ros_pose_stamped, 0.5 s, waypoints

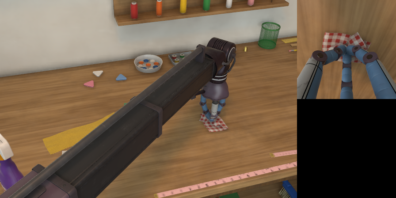R 971 -103 828, 0 0 -100, 91 42 0, 0, tips 0 -8 148, 6 4 149, -6 4 148. Camera 84 -362 1580, 69 39 -60, 49 -87 0
pose: {position: {x: 0.9707, y: -0.1030, z: 0.8278}, orientation: {x: 0.536, y: 0.844, z: -0.001, w: 0.000}}
gripper: {position: 0.0000}
thumb: {thumb_x: 0.0000, thumb_y: -0.0084, thumb_z: 0.1478}
index: {index_x: 0.0058, index_y: 0.0038, index_z: 0.1486}
middle: {middle_x: -0.0057, middle_y: 0.0045, middle_z: 0.1481}

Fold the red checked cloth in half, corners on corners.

pose: {position: {x: 0.9773, y: -0.1029, z: 0.8277}, orientation: {x: 0.537, y: 0.844, z: -0.001, w: 0.000}}
gripper: {position: 0.0521}
thumb: {thumb_x: 0.0000, thumb_y: 0.0257, thumb_z: 0.1223}
index: {index_x: -0.0343, index_y: -0.0197, index_z: 0.1069}
middle: {middle_x: 0.0320, middle_y: -0.0190, middle_z: 0.1079}
